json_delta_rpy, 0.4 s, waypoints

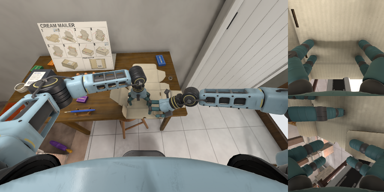R 353 -41 44, 0 69 -72, 0 -72 -69, 42, tips 19 -28 112, 19 31 114, -19 28 112, -19 -28 112. L 435 28 16, 0 0 -100, 0 -100 0, 85, tips 19 51 131, 19 -51 131, -19 -51 131, -19 51 131. Base. Head 0 58. Camera 119 -1 581, 53 0 -85, 0 -100 0

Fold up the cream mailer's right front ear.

{"right": {"position": {"x": 0.4, "y": 9.2, "z": -14.4}, "rotation": {"roll": 0.1, "pitch": 0.0, "yaw": -0.1}, "grip": 0.37, "thumb": {"thumb_x": 0.0, "thumb_y": -0.3, "thumb_z": 0.1}, "index": {"index_x": 0.0, "index_y": 2.0, "index_z": -1.0}, "middle": {"middle_x": 0.0, "middle_y": -0.1, "middle_z": 0.0}, "ring": {"ring_x": 0.0, "ring_y": -0.1, "ring_z": -0.1}}, "left": {"position": {"x": -0.1, "y": 1.0, "z": -9.7}, "rotation": {"roll": 0.1, "pitch": 0.0, "yaw": 0.1}, "grip": 0.74, "thumb": {"thumb_x": 0.0, "thumb_y": -1.5, "thumb_z": 0.0}, "index": {"index_x": 0.0, "index_y": 1.0, "index_z": 0.7}, "middle": {"middle_x": 0.0, "middle_y": 2.8, "middle_z": 0.8}, "ring": {"ring_x": 0.0, "ring_y": -0.4, "ring_z": 0.6}}, "base": {"forward": 0.0, "left": -0.1, "turn_left": 0.0}, "head": {"pan": -0.1, "tilt": -0.1}}
